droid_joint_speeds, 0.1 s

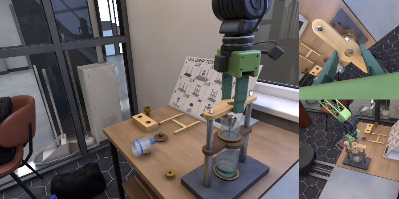R joints 12 54 73 0 53 -161, 1023 -202 241, 0 -1 -100, -51 -86 1, 57. Torso joints 736. Base. Camera 625 -455 445, 49 79 -37, 83 -55 -8

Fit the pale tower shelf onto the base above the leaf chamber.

[0.00, 0.01, -0.01, 0.00, 0.02, 0.00, 0.34, 0.000, 0.000, 0.000, 0.00]
